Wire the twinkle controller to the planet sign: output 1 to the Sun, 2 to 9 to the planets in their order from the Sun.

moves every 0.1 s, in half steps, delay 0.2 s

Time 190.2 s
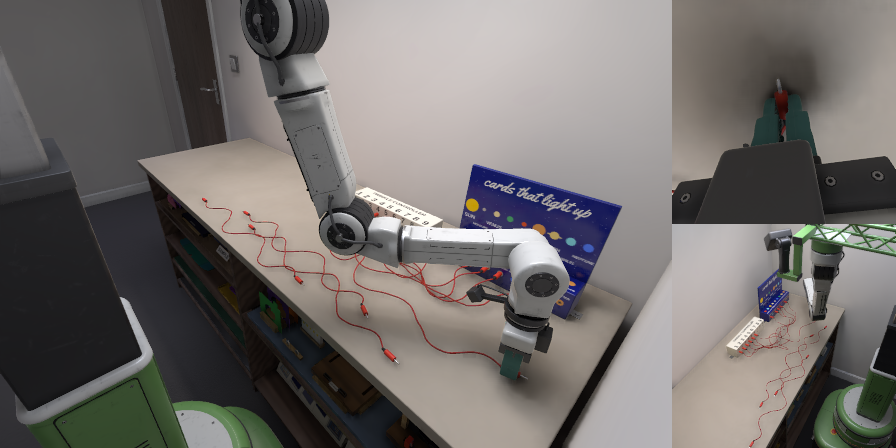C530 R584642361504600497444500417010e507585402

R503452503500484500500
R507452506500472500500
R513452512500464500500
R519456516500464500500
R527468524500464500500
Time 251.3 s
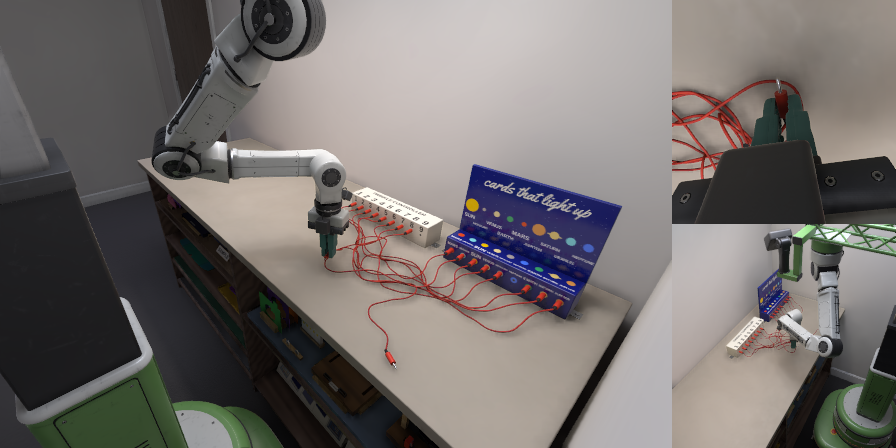C530 R497631445500600499405500531010e416561433

R525482509500462500500
R527486508500462500500
R527490508500462500500
R530494510502462499500
R530498510502462499500
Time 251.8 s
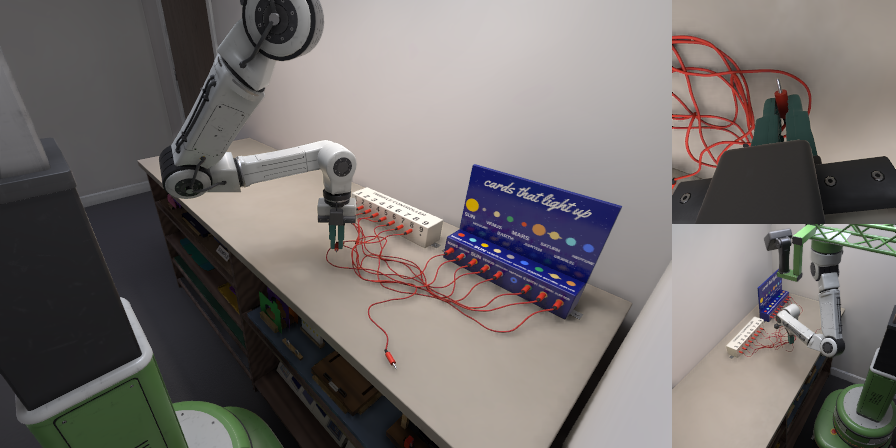C530 R504626447500600499400500497010e423569427

R530500510500462500500
R530500510500464500500
R530498510500464500500
R530498510500462500500
R530500510500462500500
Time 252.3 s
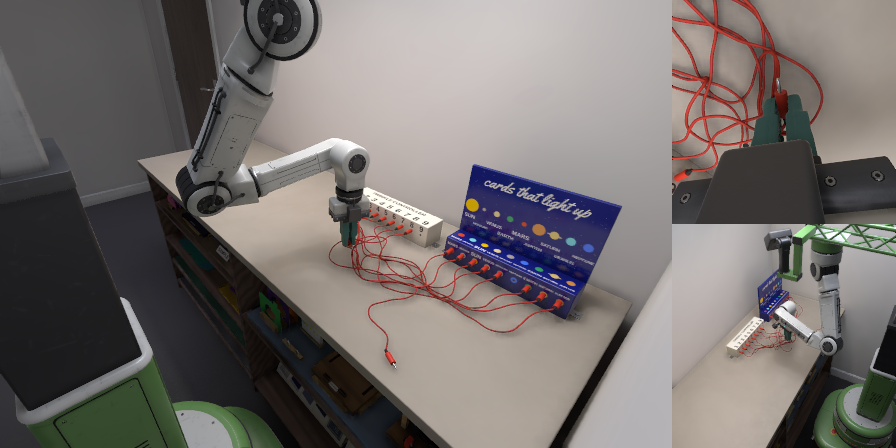C530 R510626449500600500406500466010e431575423

R530500510500462500500
R532498509500462500500
R530498510500462500500
R530500511500462500500
R530500511500464500500
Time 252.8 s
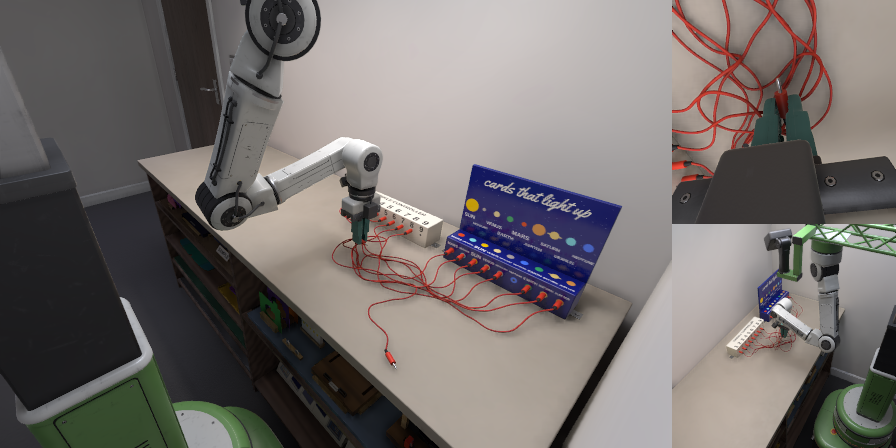C530 R518625452500600500423500436010e442581419

R530500510500464500500
R530498510500462500500
R530498510500462500500
R530498510500462500500
R530500510500462500500
